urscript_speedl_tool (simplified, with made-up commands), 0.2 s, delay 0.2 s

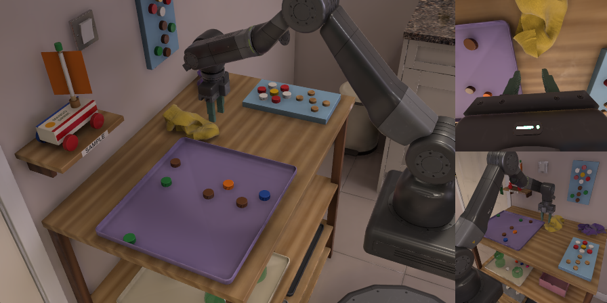R -79 805 1235, 1 100 0, 45 0 89, 44. Base. Camera 1750, -3 61 79, 100 6 0

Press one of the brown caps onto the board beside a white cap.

speedl(in_tool([0.088, -0.222, 0.007, 0.00, 0.00, 0.00]), a=5)
rq_move(153)
set_base([0.000, 0.000, 0.00])
